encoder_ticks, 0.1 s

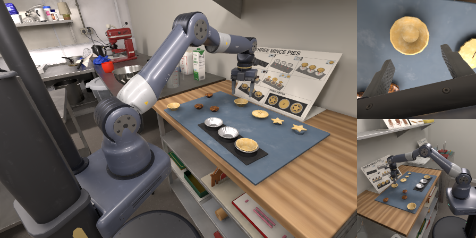R joints 17 60 41 0 79 -16, 658 -182 89, -1 0 -100, -3 -100 0, 76. Torso joints 517. Base. Camera -183 -424 437, 68 54 -49, 58 -81 -9
2241,2735,2512,2049,2950,1871,76,517,0,0,2048

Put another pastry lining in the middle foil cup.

2229,2768,2449,2051,2978,1883,76,517,0,0,2048
